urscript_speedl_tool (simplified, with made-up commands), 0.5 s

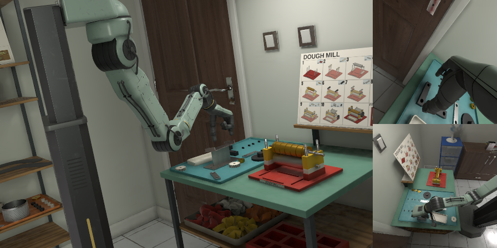R 103 455 1874, -1 100 -1, 78 1 62, 62, tips 19 1 149, 19 111 150, 8 53 89, -13 48 79. Base. Camera 1300, -3 20 98, 99 16 0

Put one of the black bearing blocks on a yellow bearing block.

speedl(in_tool([0.001, 0.000, 0.033, 0.00, 0.00, 0.00]), a=5)
rq_move(117)
set_thumb([0.000, 0.000, 0.000])
set_index([0.000, 0.000, 0.000])
set_middle([0.000, 0.000, 0.000])
set_ring([0.000, 0.000, 0.000])
set_base([0.000, 0.000, 0.000])
